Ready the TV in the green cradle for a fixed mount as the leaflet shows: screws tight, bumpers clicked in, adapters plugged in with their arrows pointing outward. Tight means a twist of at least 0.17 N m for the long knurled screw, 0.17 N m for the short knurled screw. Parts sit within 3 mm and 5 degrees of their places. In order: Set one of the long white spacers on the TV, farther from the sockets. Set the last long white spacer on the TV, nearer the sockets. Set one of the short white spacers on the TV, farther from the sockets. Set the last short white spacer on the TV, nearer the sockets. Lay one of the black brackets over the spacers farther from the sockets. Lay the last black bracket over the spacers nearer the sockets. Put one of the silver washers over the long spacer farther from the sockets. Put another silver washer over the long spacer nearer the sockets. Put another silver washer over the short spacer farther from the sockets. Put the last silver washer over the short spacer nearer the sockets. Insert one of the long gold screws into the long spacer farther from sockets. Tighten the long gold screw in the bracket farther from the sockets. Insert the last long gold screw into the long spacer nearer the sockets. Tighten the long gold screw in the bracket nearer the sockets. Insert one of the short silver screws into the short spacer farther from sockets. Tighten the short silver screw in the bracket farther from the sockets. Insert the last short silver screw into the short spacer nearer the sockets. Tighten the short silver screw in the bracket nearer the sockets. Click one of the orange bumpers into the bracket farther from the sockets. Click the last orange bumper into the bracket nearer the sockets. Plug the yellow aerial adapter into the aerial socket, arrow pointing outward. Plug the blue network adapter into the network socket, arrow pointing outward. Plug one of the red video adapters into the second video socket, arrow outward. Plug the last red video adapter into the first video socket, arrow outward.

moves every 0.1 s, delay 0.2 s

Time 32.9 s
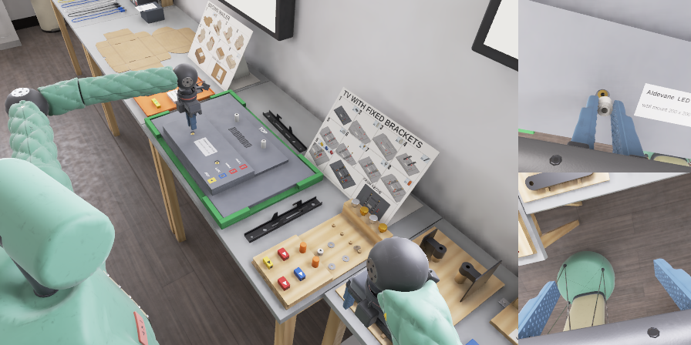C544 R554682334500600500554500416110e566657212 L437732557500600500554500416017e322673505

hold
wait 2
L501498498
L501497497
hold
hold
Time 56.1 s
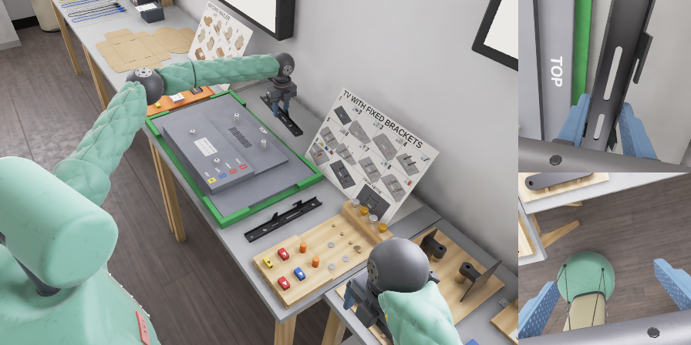C544 R554682334500600500554500416110e566657212 L522731578500600500591500542034e409663520

L471496494500518500500e479501502
L469496494500518500500e476501501
L468496494500518500500e477502501
L468497494500518500500e476502500
L469497493500518500500
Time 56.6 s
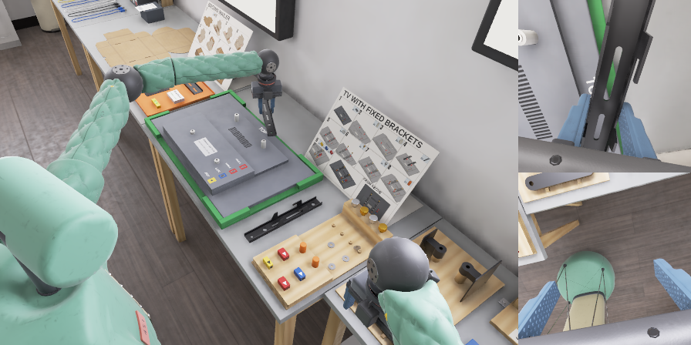C544 R554682334500600500554500416110e566657212 L508728576500600500600500510034e392662522

L469497493500518501500
L469497494500518501500
L469497494500518500500
L468497494500518500500
L469497493499517500500
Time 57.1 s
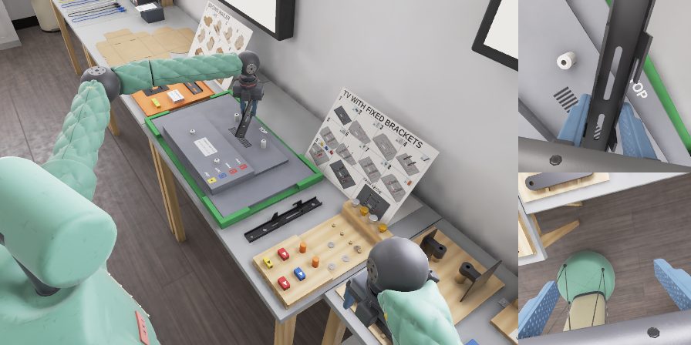C544 R554682334500600500554500416110e566657212 L490728573500600501597500474034e374664521

L469497493499518500500e478502496
L469497494500518500500e477502495
L469496494501518500500e478503495
L468497494500518500500e477504494
L468497494500518500500e479502494
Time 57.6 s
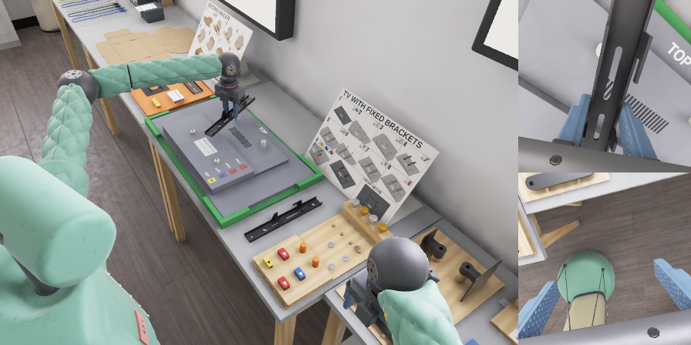C544 R554682334500600500554500416110e566657212 L473727570500600500582500443034e357665518

L469498494500517501500
L474498494500515501500
L481502495500511500500
L489505497500506500500
L495503498
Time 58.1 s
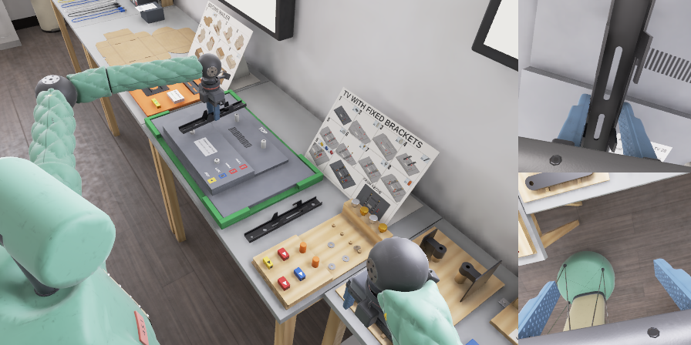C544 R554682334500600500554500416110e566657212 L457728568500600500559500419034e342668514

hold
L500497498500500500500
hold
hold
hold
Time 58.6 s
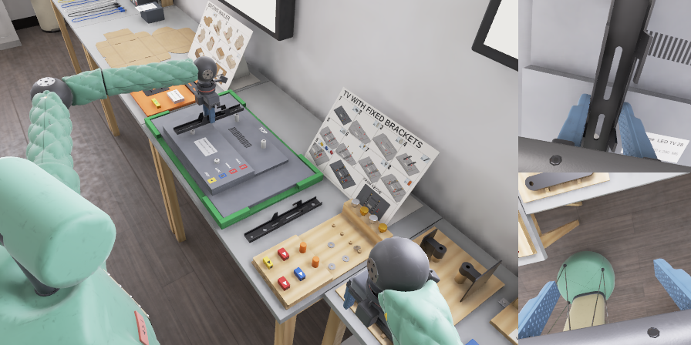C544 R554682334500600500554500416110e566657212 L454730567500600500554500416034e339669513

hold
L500496499
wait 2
L500497498
hold
L500501499
L500507499
L500509499500501500500
L500506498
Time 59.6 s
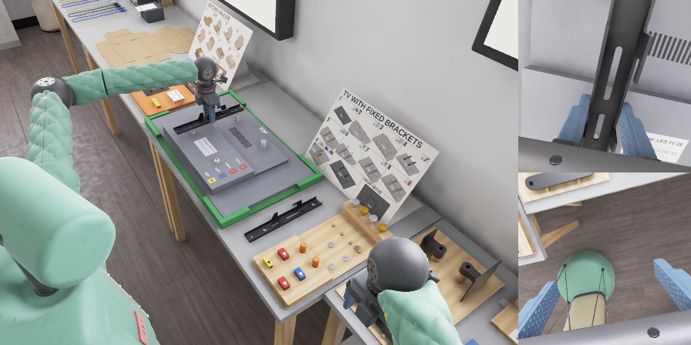C544 R554682334500600500554500416110e566657212 L454731567500600500554500416034e339669513

L500504498
L499502499
L499500499
hold
hold
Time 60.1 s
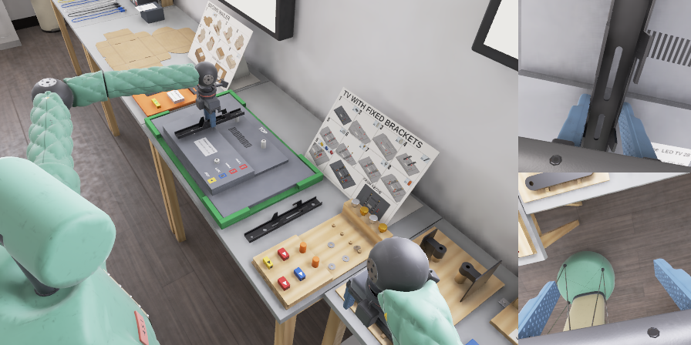C544 R554682334500600500554500416110e566657212 L454735567500600500553500415034e339669513

L500497499500499500500
L499496499501499500500
hold
hold
L500497499
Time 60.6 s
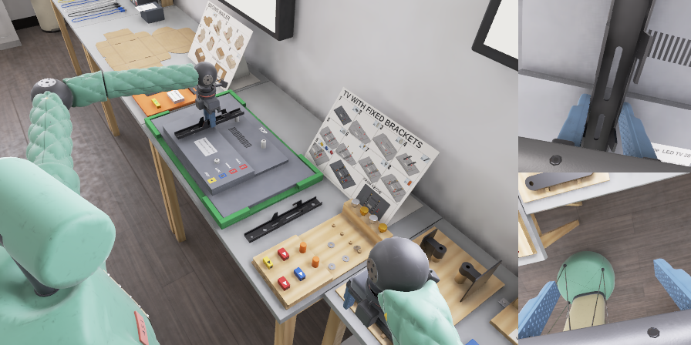C544 R554682334500600500554500416110e566657212 L454735567500600501554500416034e339670513

L500498499499500500500
L500498499499500501500
L500498499
hold
hold
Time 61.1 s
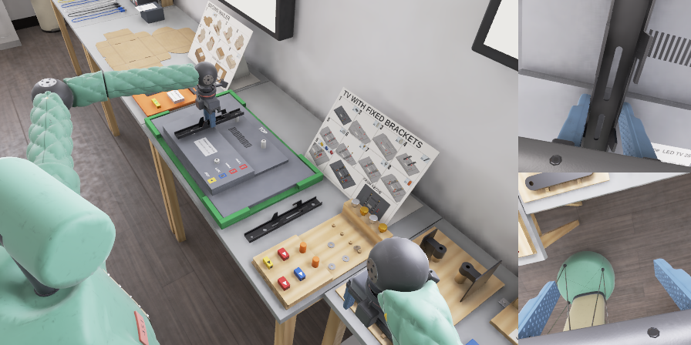C544 R554682334500600500554500416110e566657212 L454735567499600500554500416034e340669513

L499499498500500500510
hold
hold
L500498499
L500496499
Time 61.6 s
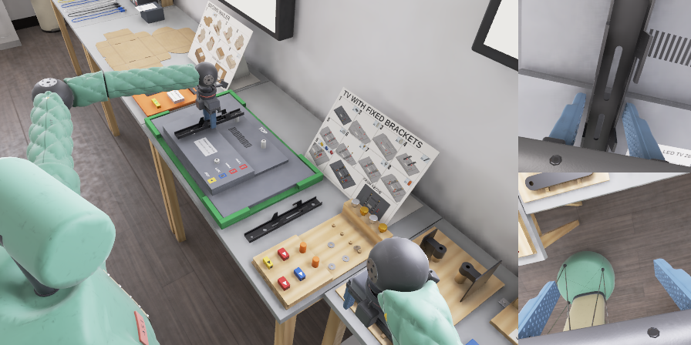C544 R554682334500600500554500416110e566657212 L454736567499600500554500416044e340670513

L500486499
L501474497
L507467488
L514467476
L522479464
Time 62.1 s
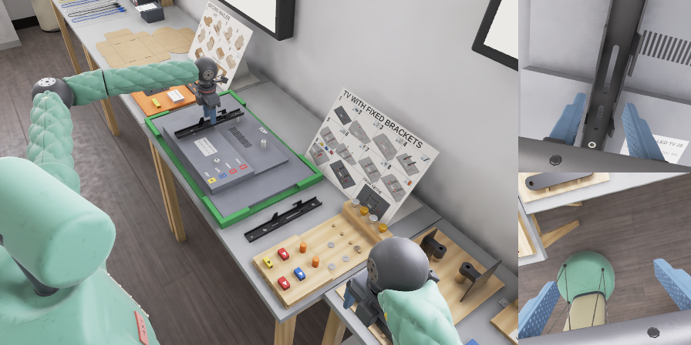C544 R554682334500600500554500416110e566657212 L454729567499600500554500416044e340669513

L528492457e517495506
L530498454500500500500e518492506
L530498452
L529498453
L530498453500500499496
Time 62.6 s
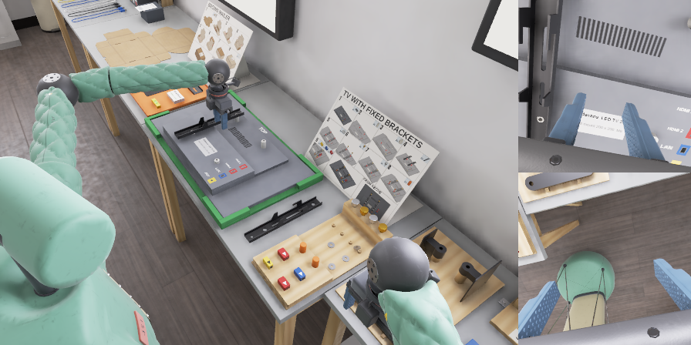C544 R554682334500600500554500416110e566657212 L470722543499600500554501416044e346666515

L530499452
L529499453e532494508
L530498453e534493508
L530498453e537491507
L530498454
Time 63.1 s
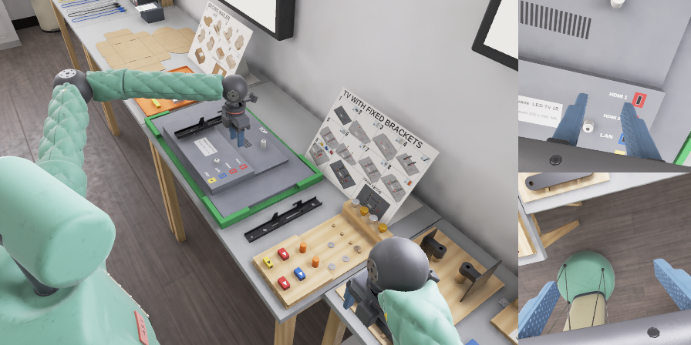C544 R554682334500600500554500416110e566656212 L486722518500600501554501416040e359663519

L531497452
L530498452
L529499453e544494504
L530498453e549491502
L529498453
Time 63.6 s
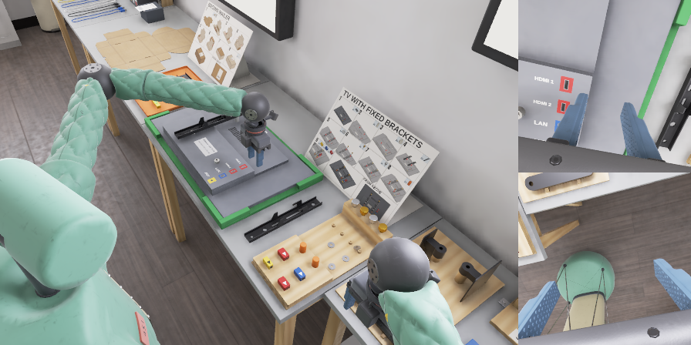C544 R554682334500600500554500416110e566657212 L500722495500600501554501416040e375661521

L529499453
L529501454499499500500e552498497
L528509456e550499496
L524521463e546506495
L516533474e535512496
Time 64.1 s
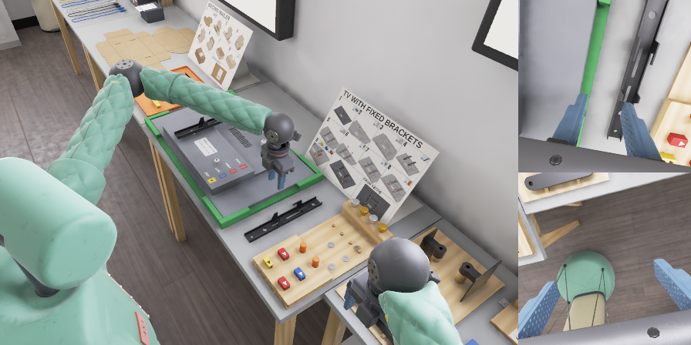C544 R554682334500600500554500416110e566657212 L518724467499600500555500416040e404657520

L508541486
L502536495500500499500
L499524500
L498512501
hold
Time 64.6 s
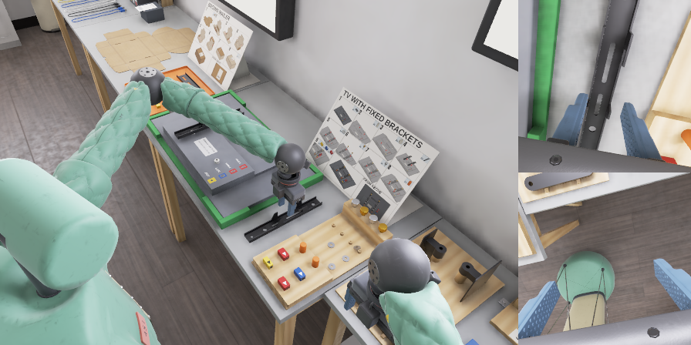C544 R554682334500600500554500416110e566657212 L523741460500600500555500416040e414663519

hold
hold
hold
L498499501
L498500502
hold
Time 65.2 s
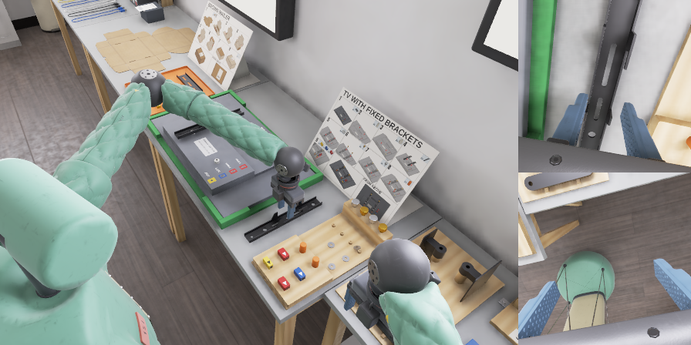C544 R554682334500600500554500416110e566657212 L523743460500600500555500416040e414664519

hold
hold
L498505500
L498512500
L499515500
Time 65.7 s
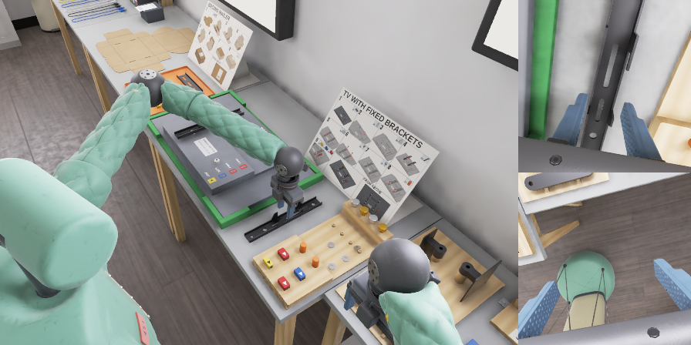C544 R554682334500600500554500416110e566657212 L523743460500600500555500416040e414665519

L499515500
L499513500e507504499
L498511500e506504499
hold
L499502500
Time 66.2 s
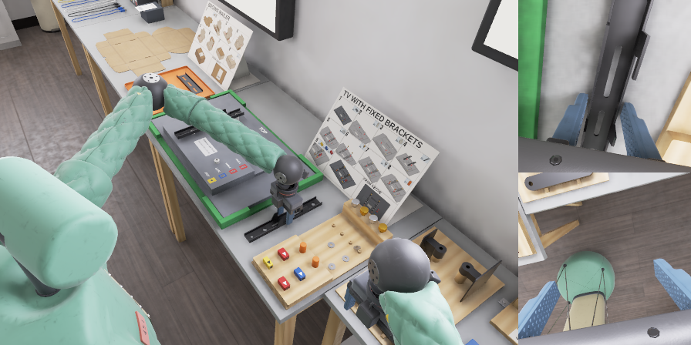C544 R554682334500600500554500416110e566656212 L523752460500600500555500416040e415668519

L500498500500500500482
hold
hold
hold
hold
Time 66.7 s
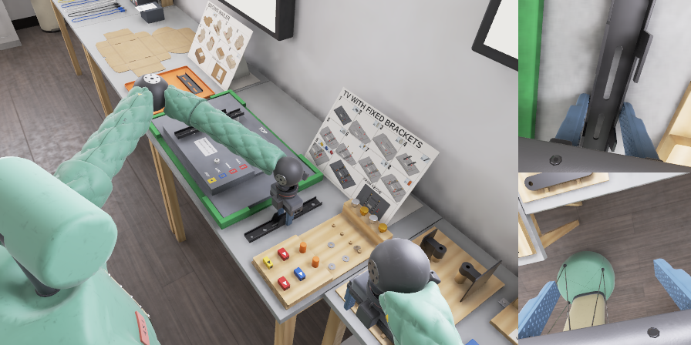C544 R554682334500600500554500416110e566656212 L523753460500600500555500416034e415668519

hold
L499487500
L498475500
L498461501
L496453504e494481500
L490453514e485480501
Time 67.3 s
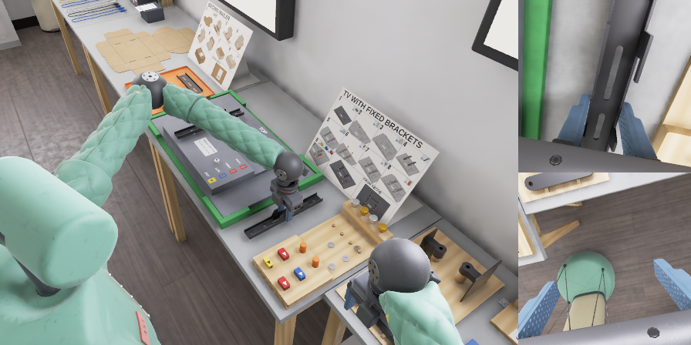C544 R554682334500600500554500416110e566656212 L523746460500600500555500416034e414667519

L483461524
L477475534
L472488541
L470496543e460505503
L470498544e462503501
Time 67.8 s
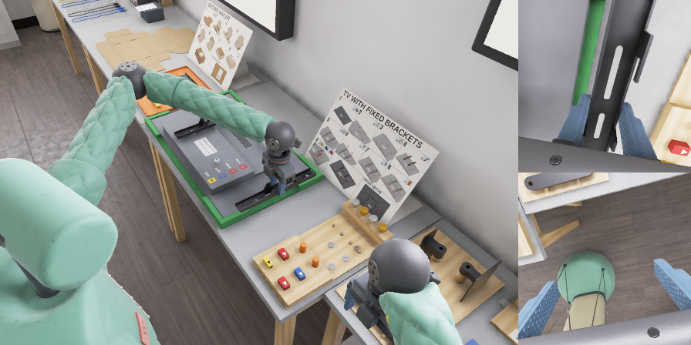C544 R554682334500600500554500416110e566657212 L515728472500600500555500416034e401659521

L471498542e464504500
L471498541e466506499
L471497542e467506498
L471498542500501500500e469506497
L471498542e472505496
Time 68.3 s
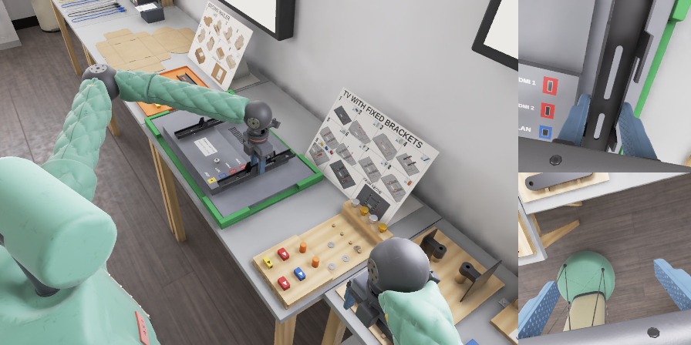C544 R554682334500600500554500416110e566657212 L499727496500600500555500416034e378661521

L471498541e474504496
L473497539
L475498536
L482503525
L490505514
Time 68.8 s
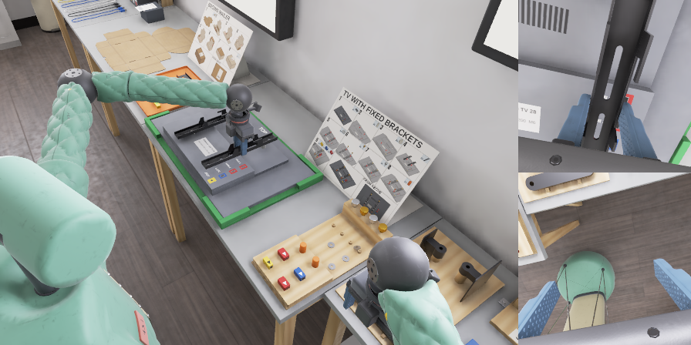C544 R554682334500600500554500416110e566656212 L484728519500600499554499416034e359664519

L496504505501500500500
L499499500
hold
hold
hold
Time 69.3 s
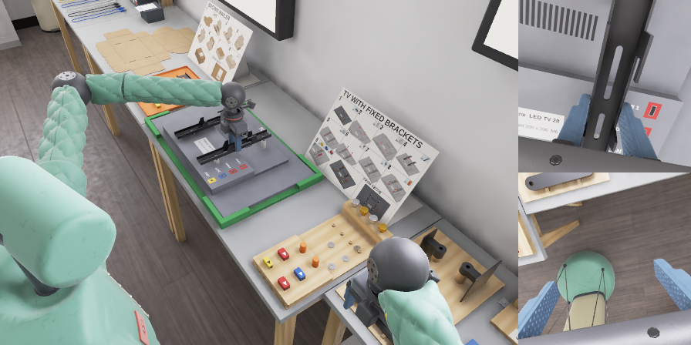C544 R554682334500600500554500416110e566657212 L480730525500600500554500416034e354666518

hold
L500497498
L501497497
hold
hold
hold
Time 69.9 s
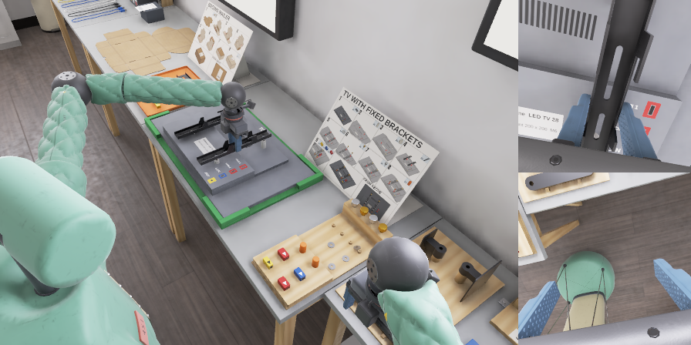C544 R554682334500600500554500416110e566657212 L481730525500600500554500416034e354666518

L499503499
L499509499
L499509499
L500505499
L500503499
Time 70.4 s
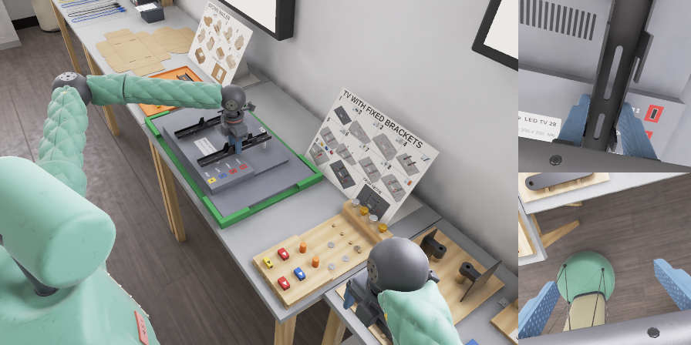C544 R554682334500600500554500416110e566657212 L480734525500600500554500416034e354667518

L500501499
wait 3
L499499498500500500510
hold
hold
L500498499
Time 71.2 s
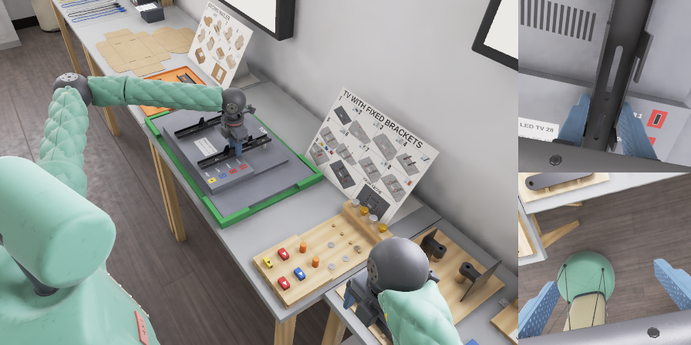C544 R554682334500600500554500416110e566656212 L480735525500600500554500416034e355667518

hold
hold
L499492499
L499481499
L504471494500502500500e510492502
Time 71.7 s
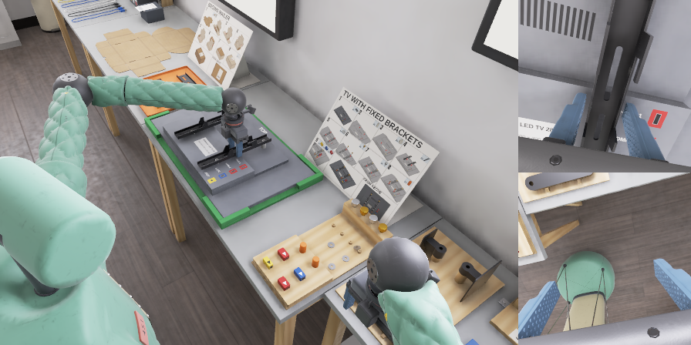C544 R554682334500600500554500416110e566657212 L481735525500600500554500416044e355667518

L510466486500505500500e515488503
L520471476501509500500
L528485465500513500500
L534495459500515500500
L535499458500516500500e544494507
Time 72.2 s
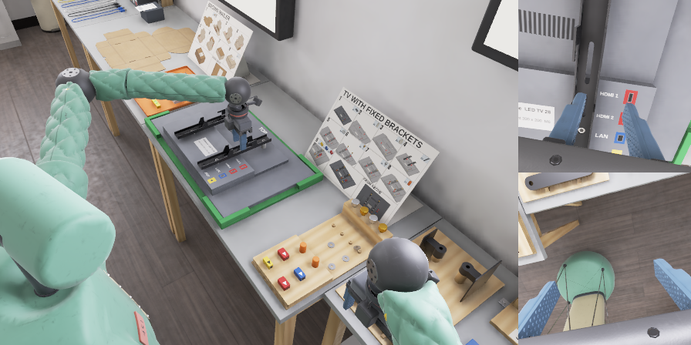C544 R554682334500600500554500416110e566657212 L488722515500600500543500410044e362663519

L535499458500516500500e548490505
L534498458500515500500
L534498458500515500487
L534498459500516500500
L534499459500516499500e549496499
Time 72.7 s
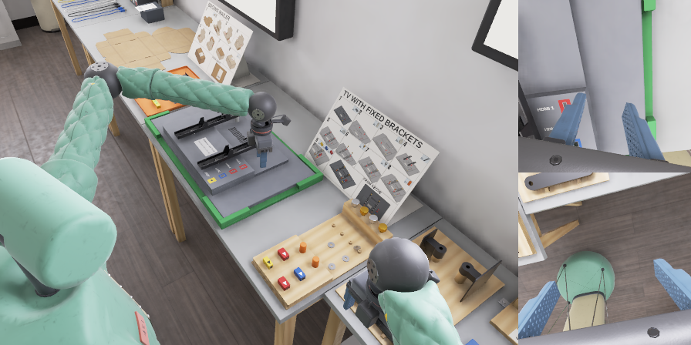C544 R554682334500600500554500416110e566657212 L506722495500600500517500402044e380659521

L534499458499516499500e550495497
L534498458499516500500e552496495
L534498460500515500500e552496493
L534499459500515500500
L533499459500516500500
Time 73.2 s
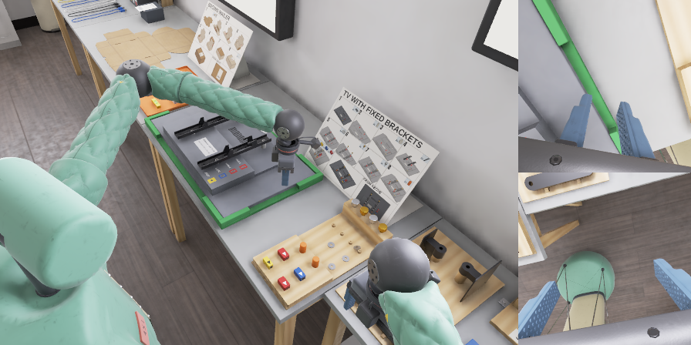C544 R554682334500600500554500416110e566657212 L525722472500600500487500401031e405657520

L533499459500516499500e553500486
L534498459500515499500e552498484
L533499460500515499500e550502483
L533501459500517500500e552504480
L530509463500516500500e548508480
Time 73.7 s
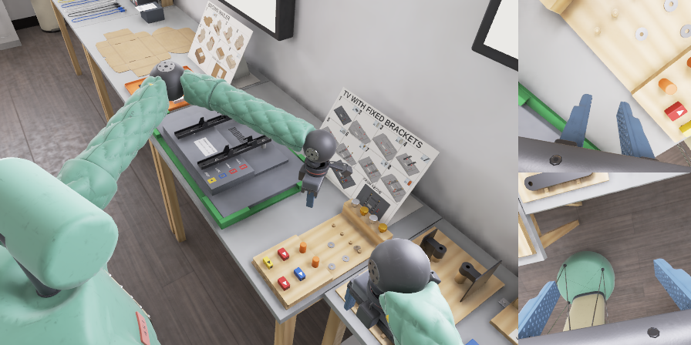C544 R554682334500600500554500416110e566657212 L544722450500600500459500409031e432655513

L526522469499513499500e541515482
L517533480499508499500e528521488
L507541491e519523492
L501540496e511524496
L499529499
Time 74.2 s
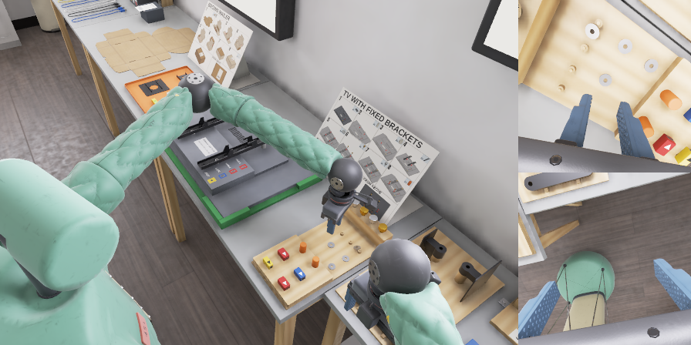C544 R554682334500600500554500416110e567657213 L557734433500600500439500421031e453659504

L499517500
L499505500
L499500500
hold
hold
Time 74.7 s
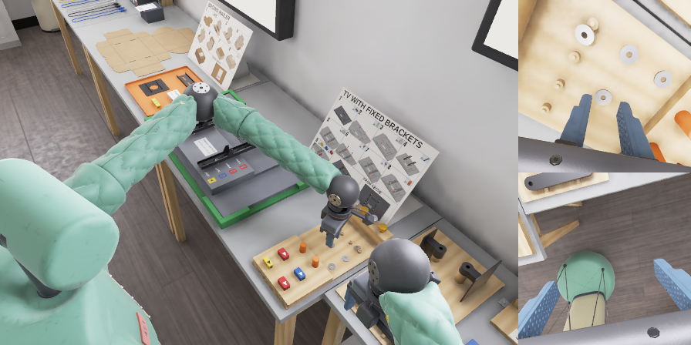C544 R554682334500600500554500416110e566657212 L558745433500600500439500421031e455666504

hold
hold
L498499502
L497499502
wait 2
L499507500
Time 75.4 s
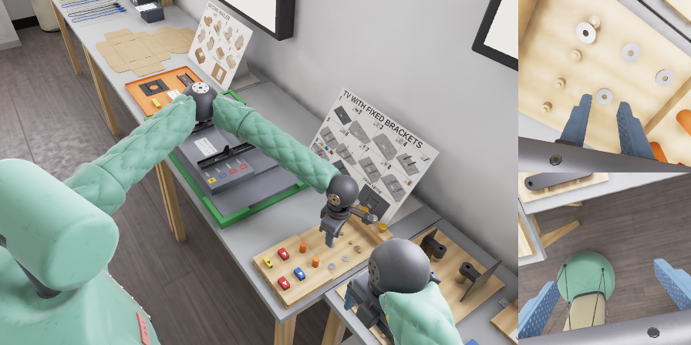C544 R554682334500600500554500416110e566657212 L557745433500600500439500421031e455666504

L500516500
L500516500
L499508500
L498503500
hold
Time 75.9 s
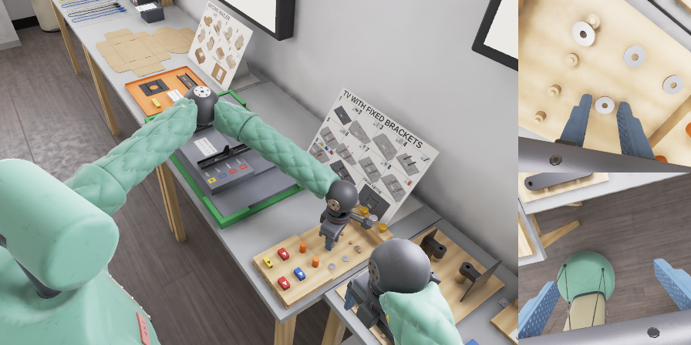C544 R554682334500600500554500416110e566657212 L558751433500600500439500421031e455670504

L498500500500500500486
hold
hold
hold
hold
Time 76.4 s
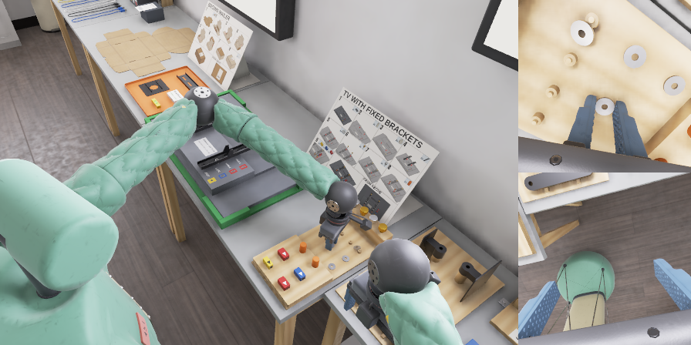C544 R554682334500600500554500416110e566657212 L558752433500600500439500421021e455670504

hold
L499488501e505494497
L499474501
L499459500
L497453501
L494448509e494478501
L489453519500501500500e486480505
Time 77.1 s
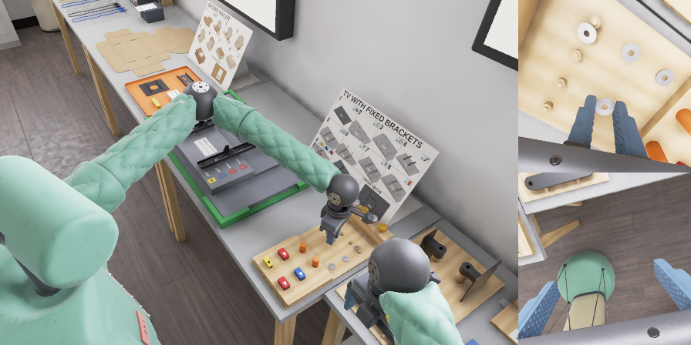C544 R554682334500600500554500416110e566656212 L558742433500600500439500421021e455665504

L482466532500502500500e475488511
L477482541500503500500e469496514
L474492547500503500500e465502515
L474497547500503500500e465505514
L474499546500503500500e467506512
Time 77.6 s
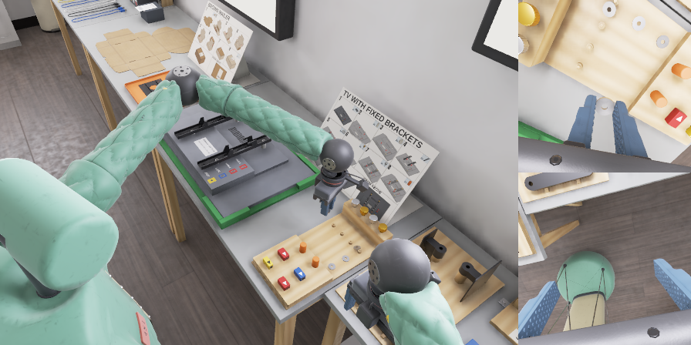C544 R554682334500600500554500416110e566657213 L550722449500600500437500423021e437656512

L473499547500503501500e466506511
L473499547500503501500e465505510
L474499547500503500500
L474499546501503500500
L474499547501503500500
